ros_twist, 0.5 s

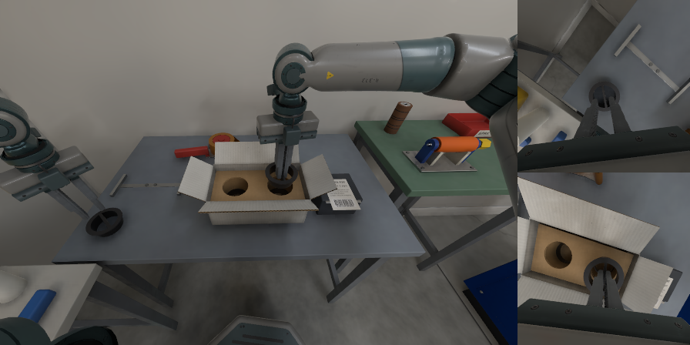R 508 -11 143, -1 0 -100, 30 -95 0, 5. L 370 484 85, 0 0 -100, 83 -56 0, 26. Base. Camera 136 12 503, 71 8 -70, 11 -99 0

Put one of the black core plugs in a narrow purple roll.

right_twist: {linear: {x: -0.001, y: 0.000, z: -0.012}, angular: {x: 0.00, y: 0.00, z: 0.00}}
right_gripper: {position: 0.000}
left_twist: {linear: {x: 0.000, y: 0.000, z: 0.000}, angular: {x: 0.00, y: 0.00, z: 0.00}}
left_gripper: {position: 0.026}
cmd_vel: {linear: {x: 0.000, y: 0.000}, angular: {z: 0.000}}
